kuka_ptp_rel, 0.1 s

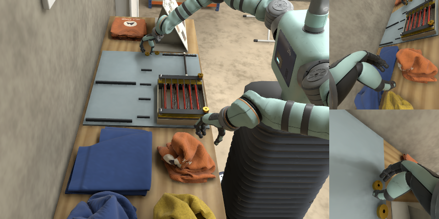R joints 83 66 -121 62 83 -26 77, 595 -516 35, 0 0 -100, 86 -50 0, 33, tips 13 17 104, 20 62 105, 6 62 105. L joints 57 114 -54 127 128 -47 -2, 393 325 255, 0 0 -100, -76 65 0, 35, tips 13 -15 105, 20 -62 106, 5 -63 106. Torso joints 259. Base. Camera 563 979 927, -4 -75 -66, -100 1 5

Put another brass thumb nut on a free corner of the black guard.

R: PTP_REL {A1 -0.70, A2 -0.72, A3 0.17, A4 -0.92, A5 0.01, A6 0.38, A7 -0.06}
R: GRIP(32.7)
L: GRIP(35.5)
